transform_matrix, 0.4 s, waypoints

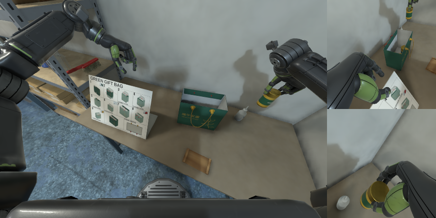R 481 -510 1081, 12 -10 -99, -6 -99 9, 43, tips 14 15 124, 24 73 125, 6 74 125, -10 43 56, -22 41 51. L 534 146 1162, -37 -22 -90, -53 85 1, 15, tips 15 -26 125, 15 -68 126, 6 -44 74, -10 -40 66, -21 -39 59. Base. Head 0 50. Camera 101 -2 1412, 64 0 -77, 0 -100 0
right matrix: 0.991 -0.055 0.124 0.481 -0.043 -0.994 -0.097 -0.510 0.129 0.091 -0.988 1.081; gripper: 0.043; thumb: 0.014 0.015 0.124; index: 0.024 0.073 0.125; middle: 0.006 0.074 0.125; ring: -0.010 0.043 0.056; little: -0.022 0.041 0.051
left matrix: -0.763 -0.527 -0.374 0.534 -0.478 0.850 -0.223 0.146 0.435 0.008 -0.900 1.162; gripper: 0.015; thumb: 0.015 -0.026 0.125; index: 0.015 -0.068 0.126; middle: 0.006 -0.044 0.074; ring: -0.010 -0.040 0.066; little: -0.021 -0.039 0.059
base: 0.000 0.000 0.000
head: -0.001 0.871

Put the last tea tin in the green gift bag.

right matrix: 0.979 -0.174 0.107 0.516 -0.161 -0.980 -0.116 -0.354 0.125 0.096 -0.987 1.106; gripper: 0.028; thumb: 0.017 0.045 0.117; index: 0.022 0.058 0.121; middle: 0.006 0.059 0.120; ring: -0.010 0.044 0.055; little: -0.021 0.041 0.052
left matrix: -0.763 -0.527 -0.373 0.535 -0.477 0.850 -0.225 0.147 0.435 0.006 -0.900 1.162; thumb: 0.016 -0.026 0.125; ring: -0.010 -0.040 0.065; little: -0.021 -0.040 0.060
head: 0.000 0.871
